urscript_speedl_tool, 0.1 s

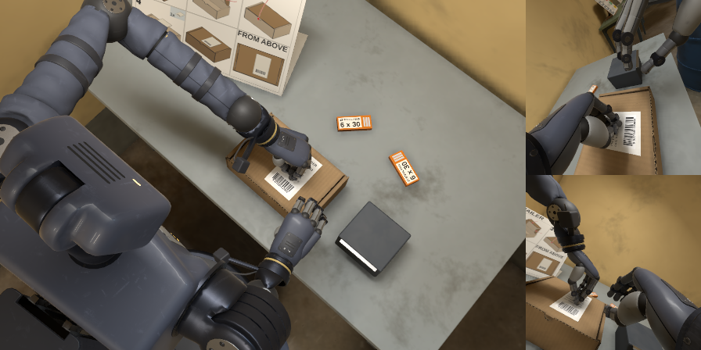R 77 1172 334, 23 72 65, 47 -67 57, 15, tips 15 32 124, 21 62 126, 4 62 126, -13 62 122, -28 64 109. L 65 1244 439, 2 99 -11, -97 5 22, 0, tips 14 -47 119, 23 -50 125, 3 -48 124, -12 -51 121, -28 -53 109. Base. Camera 1332, 0 94 33, 100 0 0

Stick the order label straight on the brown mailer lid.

speedl(in_tool([0.001, 0.003, -0.002, 0.00, 0.00, 0.00]), a=5) # right
rq_move(214) # right
set_thumb([0.000, 0.000, 0.000]) # right
set_index([0.000, 0.000, 0.000]) # right
set_middle([0.000, 0.000, 0.000]) # right
set_ring([0.000, 0.000, 0.000]) # right
set_little([0.000, 0.000, 0.000]) # right
speedl(in_tool([0.137, 0.075, -0.001, 0.00, 0.00, 0.00]), a=5) # left
rq_move(255) # left
set_thumb([-0.005, 0.036, 0.017]) # left
set_index([0.001, -0.025, 0.008]) # left
set_middle([0.000, 0.000, 0.000]) # left
set_ring([0.000, 0.000, 0.000]) # left
set_little([0.000, 0.000, 0.000]) # left
set_base([0.000, 0.000, 0.00])
